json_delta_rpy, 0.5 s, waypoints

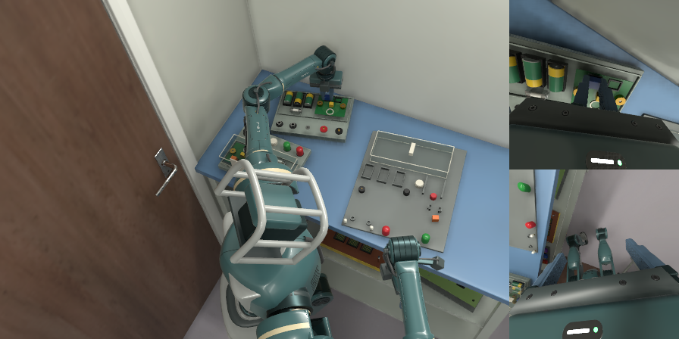R 333 -115 1103, 0 0 -100, 0 -100 0, 110. L 330 694 907, 1 1 -100, 92 -38 1, 18. Base. Camera 94 -585 2477, -4 55 -84, 98 -15 -15

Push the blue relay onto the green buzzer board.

{"right": {"position": {"x": 0.9, "y": 2.1, "z": 0.4}, "rotation": {"roll": -0.1, "pitch": 0.1, "yaw": 0.0}}, "left": {"position": {"x": 0.1, "y": 1.1, "z": -3.0}, "rotation": {"roll": -0.4, "pitch": 0.4, "yaw": 0.0}, "grip": 0.00}}
